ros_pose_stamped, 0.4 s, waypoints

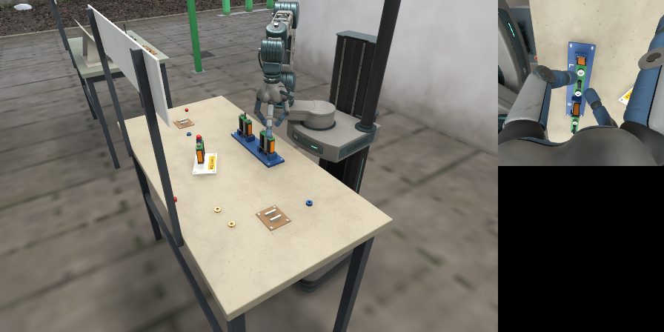R 347 19 175, 0 0 -100, 71 -70 0, 23, tips 0 -21 157, 124 0 138, 0 21 158, -124 0 139. Base. Camera 1042 828 732, -48 -66 -58, -80 60 -2
pose: {position: {x: 0.3466, y: 0.0193, z: 0.1752}, orientation: {x: -0.923, y: -0.384, z: -0.001, w: 0.000}}
gripper: {position: 0.0233}
thumb: {thumb_x: 0.0000, thumb_y: -0.0209, thumb_z: 0.1575}
index: {index_x: 0.1239, index_y: 0.0000, index_z: 0.1382}
middle: {middle_x: 0.0000, middle_y: 0.0214, middle_z: 0.1578}
ring: {ring_x: -0.1236, ring_y: 0.0000, ring_z: 0.1385}
base: {forward: 0.0000, left: 0.0000, turn_left: 0.000}

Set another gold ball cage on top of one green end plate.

pose: {position: {x: 0.3465, y: 0.0192, z: 0.1750}, orientation: {x: -0.923, y: -0.385, z: -0.001, w: 0.001}}
gripper: {position: 0.1382}
thumb: {thumb_x: 0.0000, thumb_y: -0.0834, thumb_z: 0.1613}
index: {index_x: 0.0949, index_y: 0.0000, index_z: 0.1568}
middle: {middle_x: 0.0000, middle_y: 0.0863, middle_z: 0.1592}
ring: {ring_x: -0.0944, ring_y: 0.0000, ring_z: 0.1566}
